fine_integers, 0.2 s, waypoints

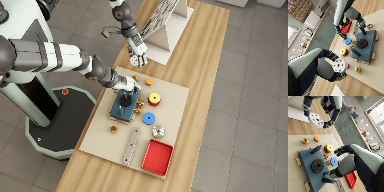R 471 4 143, -1 0 -100, 92 39 -1, 64, tips 13 1 105, 20 77 105, 5 77 105, -9 33 55. L 467 141 159, 0 -1 -100, -87 50 0, 42, tips 13 -12 104, 20 -67 105, 5 -67 106, -9 -36 47. Base. Camera 624 -368 936, -9 42 -90, 95 31 5
47134,416,14312,-17352,-26122,130,6375,1257,91,10484,2005,7725,10542,523,7728,10517,-860,3346,5485,46728,14132,15925,15672,-27148,83,4243,1255,-1216,10374,2011,-6703,10532,526,-6735,10557,-882,-3602,4733,0,0,0

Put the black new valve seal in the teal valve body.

49704,-329,14252,-14476,-27696,79,6284,1257,195,10485,2008,7703,10544,524,7706,10516,-862,3344,5502,46913,9283,16158,16371,-26720,88,2760,1348,-2987,10020,1898,-5780,10427,508,-5817,10396,-879,-3564,4806,-1,5,2
